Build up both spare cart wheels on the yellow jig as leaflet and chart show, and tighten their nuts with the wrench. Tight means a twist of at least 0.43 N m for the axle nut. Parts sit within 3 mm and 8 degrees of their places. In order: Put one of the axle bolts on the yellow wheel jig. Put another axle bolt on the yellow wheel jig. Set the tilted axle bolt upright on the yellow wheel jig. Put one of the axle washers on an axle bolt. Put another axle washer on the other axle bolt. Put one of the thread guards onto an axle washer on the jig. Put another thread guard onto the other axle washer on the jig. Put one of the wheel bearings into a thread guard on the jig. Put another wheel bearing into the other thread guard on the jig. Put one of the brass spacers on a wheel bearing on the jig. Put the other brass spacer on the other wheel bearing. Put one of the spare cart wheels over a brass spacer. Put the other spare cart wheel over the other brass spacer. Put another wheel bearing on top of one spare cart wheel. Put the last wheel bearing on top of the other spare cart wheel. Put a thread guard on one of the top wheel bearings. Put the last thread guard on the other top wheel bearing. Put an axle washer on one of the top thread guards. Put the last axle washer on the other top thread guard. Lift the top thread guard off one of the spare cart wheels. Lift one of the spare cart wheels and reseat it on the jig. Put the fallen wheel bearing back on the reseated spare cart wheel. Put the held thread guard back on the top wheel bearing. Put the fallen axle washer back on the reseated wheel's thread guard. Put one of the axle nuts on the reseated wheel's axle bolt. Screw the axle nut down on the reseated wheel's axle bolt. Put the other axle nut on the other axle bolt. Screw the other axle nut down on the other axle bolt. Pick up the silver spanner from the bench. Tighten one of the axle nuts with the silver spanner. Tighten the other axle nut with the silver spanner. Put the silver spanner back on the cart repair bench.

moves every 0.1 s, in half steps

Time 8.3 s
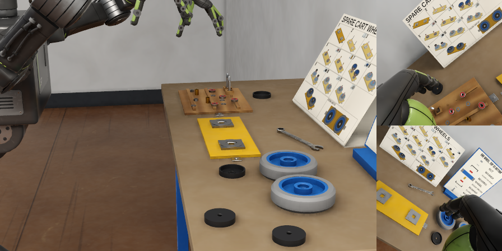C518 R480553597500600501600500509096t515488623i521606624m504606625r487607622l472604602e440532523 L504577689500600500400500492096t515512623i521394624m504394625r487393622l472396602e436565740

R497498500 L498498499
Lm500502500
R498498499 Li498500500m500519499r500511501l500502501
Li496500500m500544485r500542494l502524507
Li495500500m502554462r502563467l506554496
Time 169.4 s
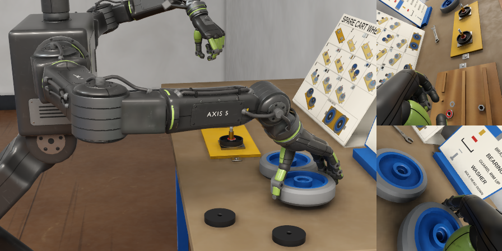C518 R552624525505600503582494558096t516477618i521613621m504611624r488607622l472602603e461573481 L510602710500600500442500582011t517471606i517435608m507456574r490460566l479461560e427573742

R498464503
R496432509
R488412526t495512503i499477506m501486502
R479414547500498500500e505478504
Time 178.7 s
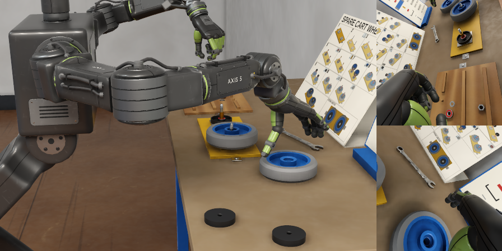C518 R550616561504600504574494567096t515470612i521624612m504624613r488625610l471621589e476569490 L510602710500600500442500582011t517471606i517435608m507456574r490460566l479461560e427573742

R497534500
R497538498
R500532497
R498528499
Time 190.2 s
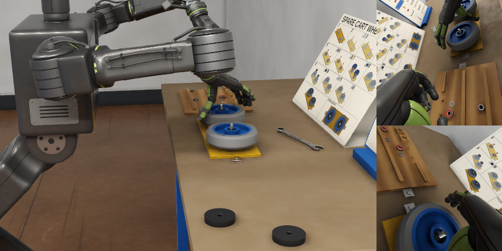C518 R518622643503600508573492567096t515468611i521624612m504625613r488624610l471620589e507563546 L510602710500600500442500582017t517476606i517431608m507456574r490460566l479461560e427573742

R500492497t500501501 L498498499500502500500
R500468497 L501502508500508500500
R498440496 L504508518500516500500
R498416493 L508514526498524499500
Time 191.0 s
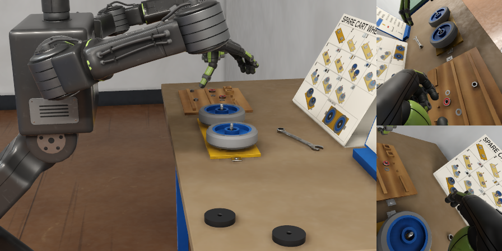C518 R519597633503600508575492565096t515469612i521624612m504625613r488625610l471620589e503549537 L513608721500600498472502596018t517476606i517431608m507456574r490460566l479461560e436574740

R505482401497510500500 L509528532500532500500
R506494396497510500500 L507548530500528500500
R506498396496510502500e462506414 L506566525500522500500e529512492
R506498399498508503500e455506416 L502564514501512498500
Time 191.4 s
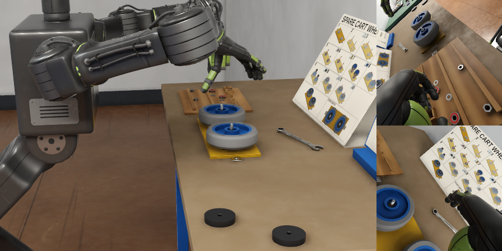C518 R521596610503600506580494559096t515469612i521624612m504625613r488625610l471620589e496550517 L515620727500600497490503599018t517476606i517431608m507456574r490460566l479461560e444576738

R507498398499508502500 L499548504501506498500
R506498396497510500500 L498524499
R504500395497510500500 L500506497
R506498396499510502500
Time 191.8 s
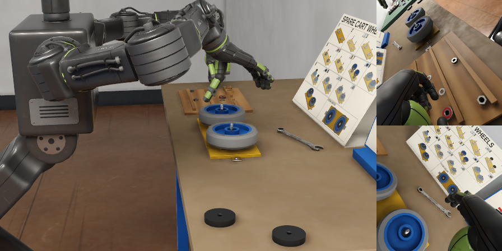C518 R522596588503600505584495554096t515469612i521624612m504625613r488625610l471620589e484554499 L515625727500600497492503600018t517476606i517431608m507456574r490460566l479461560e445578737

R507498398498510503500
R507498398496510502500e434520445
R507498398497510500500e429518449
R506498396497510500500
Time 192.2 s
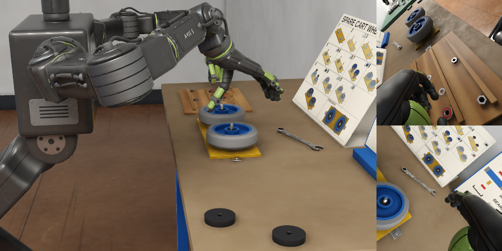C518 R524596566502600504588496547096t515469612i521624612m504625613r488625610l471620589e469560486 L515625727500600497492503600018t517476606i517431608m507456574r490460566l479461560e445578737

R506498396497510500500
R507500398499510502500
R507500398498510503500
R506500396496510502500
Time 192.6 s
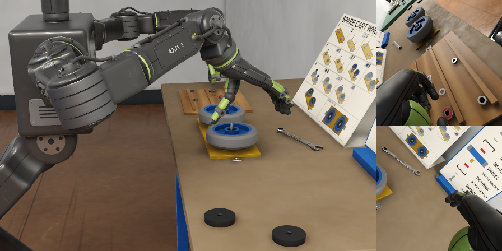C518 R526596543501600502591498540096t515469612i521624612m504625613r488625610l471620589e454566478 L515625727500600497492503600018t517476606i517431608m507456574r490460566l479461560e445578737

R505498401497510500500
R504498418497508500500
R503498440497506500500
R501498468
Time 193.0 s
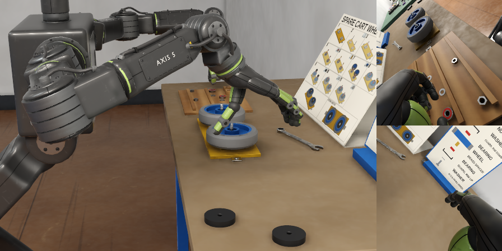C518 R527596527501600501594499535096t515469612i521624612m504625613r488625610l471620589e445570476 L515625727500600497492503600018t517476606i517431608m507456574r490460566l479461560e445578737

hold
R499498502500500500500
hold
hold
R498500499
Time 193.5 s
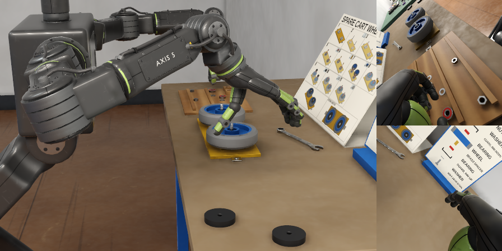C518 R527596527501600501594499535096t515469612i521624612m504625613r488625610l471620589e445570476 L515625727500600497492503600018t517476606i517431608m507456574r490460566l479461560e445578737

L498506499
L498520499
L498528499
L497526500
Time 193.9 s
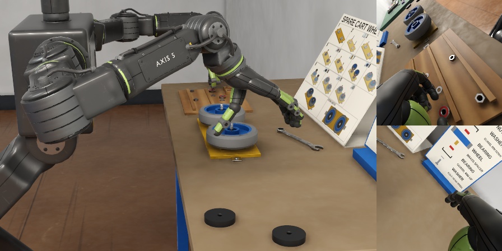C518 R527596527501600501594499535096t515469612i521624612m504625613r488625610l471620589e445570476 L515629727500600497492503600018t517476606i517431608m507456574r490460566l479461560e445579737

L497520500
L500514500
L500508500
L498502499
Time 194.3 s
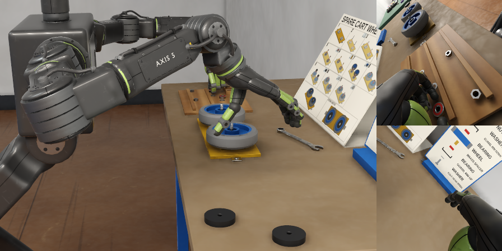C518 R527596527501600501594499535096t515469612i521624612m504625613r488625610l471620589e445570476 L515633727500600497492503600017t517476606i517431608m507456574r490460566l479461560e445580737

Li499499500
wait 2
Lt500495500i500504500
hold
Li500505500
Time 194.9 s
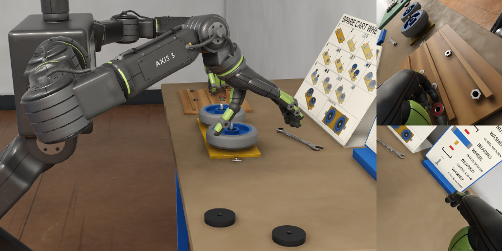C518 R527596527501600501594499535096t515469612i521624612m504625613r488625610l471620589e445570476 L515633727500600498492502600013t517473606i517434607m507456574r490460566l479461560e445580737

Li500504501
Lt500498501i500504501
Lt500503501i501505501
Lt500501500i500501500
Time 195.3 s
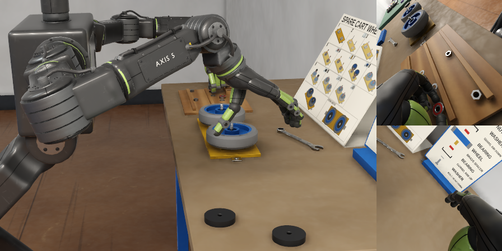C518 R527596527501600501594499535096t515469612i521624612m504625613r488625610l471620589e445570476 L515632727500600497492503600010t517472606i518438608m507456574r490460566l479461560e445580737

Lt500498498i500502498m500500498r500500498l500499498
Lt500495498i500502498m500500497r500500497l501500497
Lm500500497r500500497l501499497
L498496499t501497500i501504499m500500497r500500497l501499497
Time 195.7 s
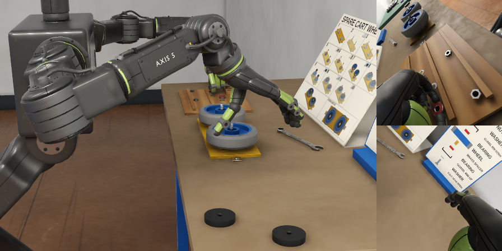C518 R527596527501600501594499535096t515469612i521624612m504625613r488625610l471620589e445570476 L515633727500600497492503600009t517470605i518437607m507456572r490460563l479461557e445580737

L498490499m500500497r500500497
L498482499m500500497r500500497l500500498
L500478500t500496498i501506498m500500497r500500497l500500498
L500484500t499497499i500504499m500500497l500500498
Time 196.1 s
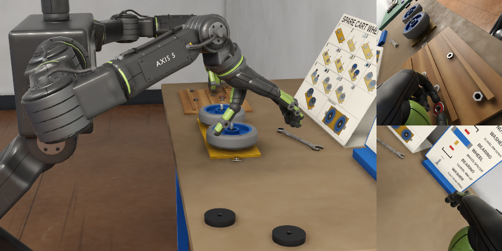C518 R527596527501600501594499535096t515469612i521624612m504625613r488625610l471620589e445570476 L515630727500600497492503600008t518470606i518438608m507456568r490460560l479460554e445580737

L497492500t499498499m500500497r500499499l500499499
Lt500498499m500500499r499498500
Lm500500501l500500501
Lr500499501
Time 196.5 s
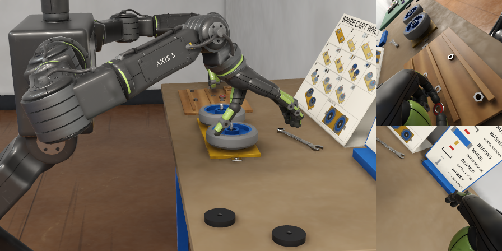C518 R527596527501600501594499535096t515469612i521624612m504625613r488625610l471620589e445570476 L515629727500600497492503600008t518470607i518438608m507456566r490458559l478459553e445579737

L500482497
L499452494
L499426482
L500416460
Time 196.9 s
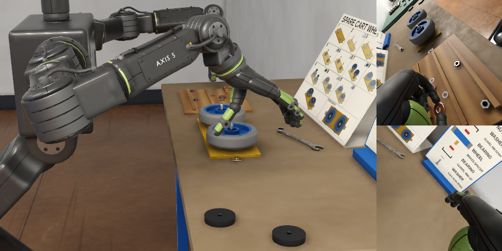C518 R527596527501600501594499535096t515469612i521624612m504625613r488625610l471620589e445570476 L515620725500600497492503600008t518470607i518438608m507456567r490458560l478460554e445577738

L502426434
R498498499 L503450412502500501500e502484501
L504474398e504488498
L504488392501500498500
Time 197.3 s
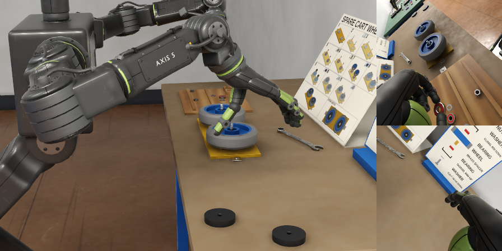C518 R527596527501600501594499535096t515469612i521624612m504625613r488625610l471620589e445570476 L516609707500600499492501600008t518470607i518438608m507456567r490458560l478460554e445574737

L504498392t500497498
L504500392500500500500i501505498m500500499r500500499l500500499
L504498392
L504498392500500500500t500496498m500500498r500499498l500499498e539496485
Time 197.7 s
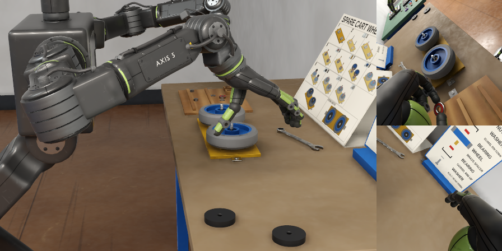C518 R527596527501600501594499535096t515469612i521624612m504625613r488625610l471620589e445570476 L517609684500600500492500600008t518470607i518438608m507456566r490458559l478460553e451575735

L504498392501500498500m500499498e543492480
L504498392m500499498r499499498e549494475
L504498392l500499499e554496468
L504498392500500500500m500500499e559498462
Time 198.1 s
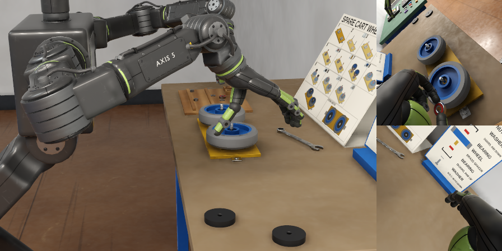C518 R527596527501600501594499535096t515469612i521624612m504625613r488625610l471620589e445570476 L518609660500600501492499600009t518470607i518438608m507455564r490457557l478458552e462573729

L502498394501500498500m500500499r500500499e561496456
L504498395e559490452
L504498392e558486446
Re498500499 L502498394500500500500e560490437
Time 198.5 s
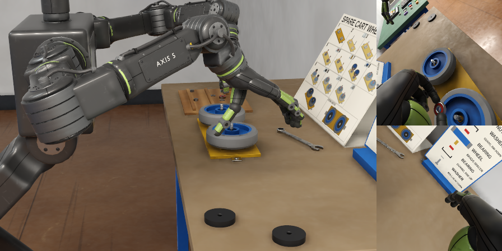C518 R528596527501600501594499535096t515469612i521624612m504625613r488625610l471620589e445571476 L520609636501600502492498600009t518470607i518438608m507455563r490457556l478458551e475571719

L502496394e558492433
L504494395500500497500e554488428
L504502395501500498500e551492423
L504500395e547486415
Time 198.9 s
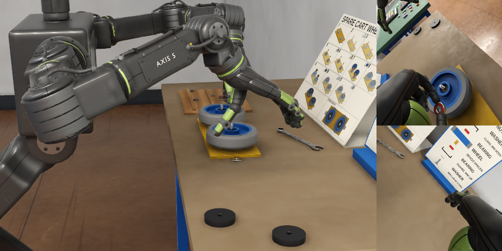C518 R528596526501600501594499535096t515469612i521624612m504625613r488625610l471620589e445570476 L521609612500600503492497600009t518470607i518438608m507455563r490457556l478458551e488569702

L502512414501500498500e535494427
L500530447
L497530478
L498516496
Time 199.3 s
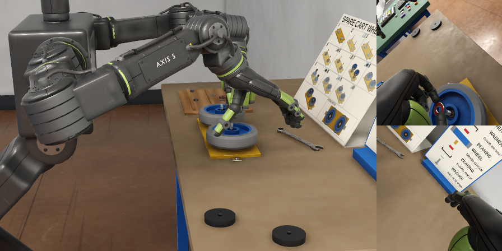C518 R527596526501600501594499535096t515469612i521624612m504625613r488625610l471620589e445570476 L521614598501600504492496600009t518470607i518438608m507455563r490457556l478458551e493570691

L499502502
hold
L497498500
hold
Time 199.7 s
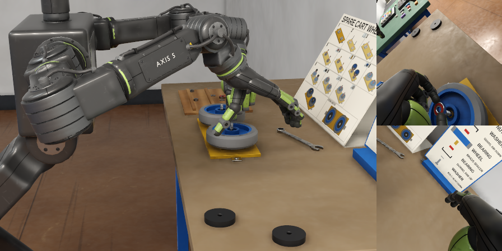C518 R527596526501600501594499535096t515469612i521624612m504625613r488625610l471620589e445570476 L521614598501600504492496600009t518470607i518438608m507455563r490457556l478458551e493570691

hold
L496498505
hold
hold
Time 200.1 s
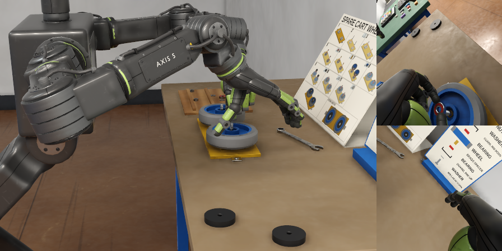C518 R527596526501600501594499535096t515469612i521624612m504625613r488625610l471620589e445570476 L521614599501600504492496600009t518470607i518438608m507455563r490457556l478458551e493570691

hold
L499500502504500495500
L499502502507500490500
L497502500507500488500
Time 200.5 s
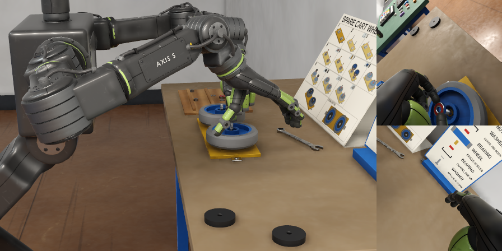C518 R527596526501600501594499535096t515469612i521624612m504625613r488625610l471620589e445570476 L521615599504600506492494599009t518470607i518438608m507455563r490457556l478458551e493569691

L497500500507500488500
L497504500507500490500
L497510500506500492500
L499512502
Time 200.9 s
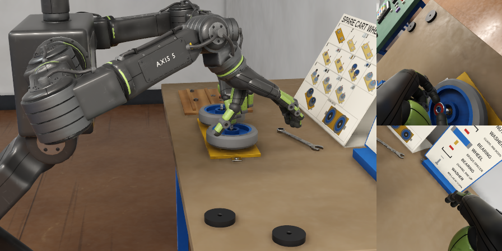C518 R527596526501600501594499535096t515469612i521624612m504625613r488625610l471620589e445570476 L521617599512599511491490599009t518470607i518438608m507455563r490457556l478458551e493567690

L499514502
L498518503
L496518502
L496512502
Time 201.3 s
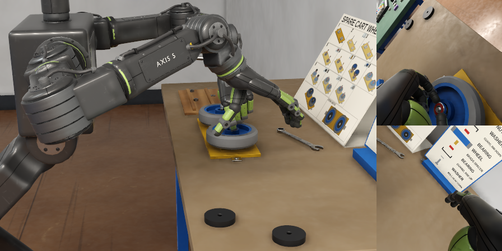C518 R527596526501600501594499535096t515469612i521624612m504625613r488625610l471620589e445570476 L521621599512599512491489599009t518470607i518438608m507455563r490457556l478458551e493569690

hold
hold
Lt499498499i500503499
Lt501500500i500501500
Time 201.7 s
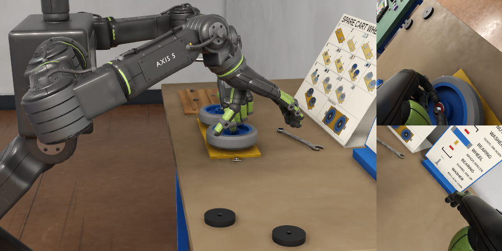C518 R527596526501600501594499535096t515469612i521624612m504625613r488625610l471620589e445570476 L521621599512599511491490599009t517470607i518438608m507455563r490457556l478458551e493570690

Lt500502500i500498500
Lt500505500i500495500
hold
L499498502t500502500
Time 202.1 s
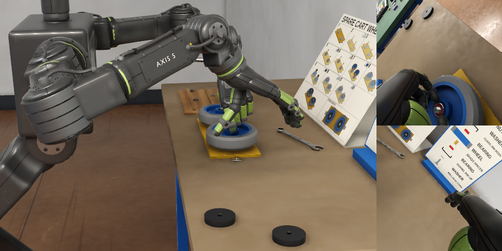C518 R527596526501600501594499535096t515469612i521624612m504625613r488625610l471620589e445570476 L521621599512599511491490599015t518475607i518435607m507455563r490457556l478458551e493570690

Li499497501
hold
hold
hold
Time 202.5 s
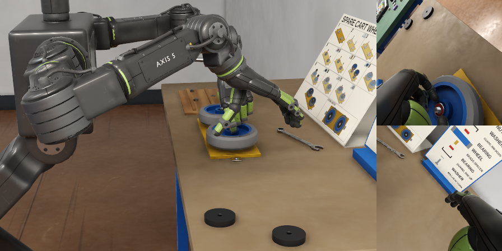C518 R527596526501600501594499535096t515469612i521624612m504625613r488625610l471620589e445570476 L521621599512599511491490599015t518474607i517433608m507455563r490457556l478458551e493570690

L499496502i500498501
L499490502496500502500
L499488502494500505500i500498501
L500492503492500507500m500501504r500501502l501502502
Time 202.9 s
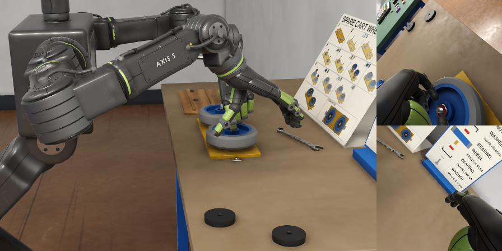C518 R527596526501600501594499535096t515469612i521624612m504625613r488625610l471620589e445570476 L521620598510599509492492599016t518474607i517431609m507455563r490457556l478458551e493570691

L500496503492498507500i500501499m500500506r500502506l500501503
L498496503492498507500m500500506r500501505l501502505
L498494503492500507500m500500506l500501503
L499494502492500507500m500501505r500500502
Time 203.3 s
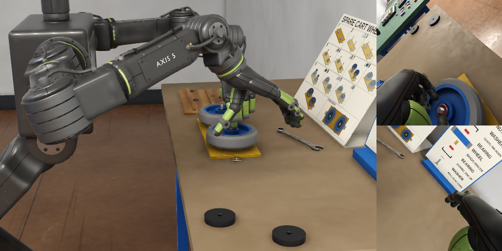C518 R527596526501600501594499535096t515469612i521624612m504625613r488625610l471620589e445570476 L521619599504600503491498600015t518474607i517432608m507456571r490459562l478460556e493572692

L499494502492500507500t499499499r500500502l500500502
L499496502491500506500r500500502
L500496503494500505500m500500501r500500502
Ll501500502
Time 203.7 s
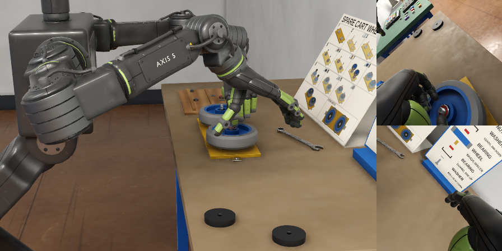C518 R527596526501600501594499535096t515469612i521624612m504625613r488625610l471620589e445570476 L521618599500600498491502600014t517473606i517432608m507456574r490459564l478460558e492575693

Lr500500501
Lr500501501
Ll500501501
Lt501496500i501505500r500501501
hold
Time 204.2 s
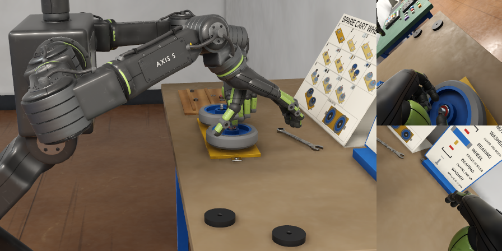C518 R527596526501600501594499535096t515469612i521624612m504625613r488625610l471620589e445570476 L521618598500600498491502600011t517471606i518435608m507456574r490460566l478461560e492575693

Lt500496500i500505500
Li500503500
Lt500498500
Lt500498500
Lt501498499i501505498m500500499r500500499l501499499
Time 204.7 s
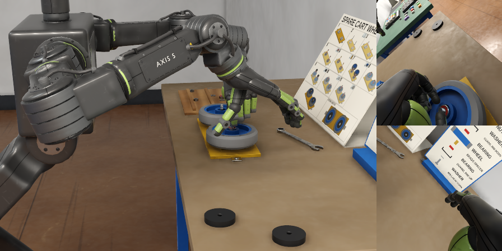C518 R527596526501600501594499535096t515469612i521624612m504625613r488625610l471620589e445570476 L521618598500600498491502600005t517467606i518439608m507456574r490460566l478461560e492575693

Lt500499500i500501500m499500500r500499500l501500500
Li500499501r500500501
Lm500500501r500500501
L496502502
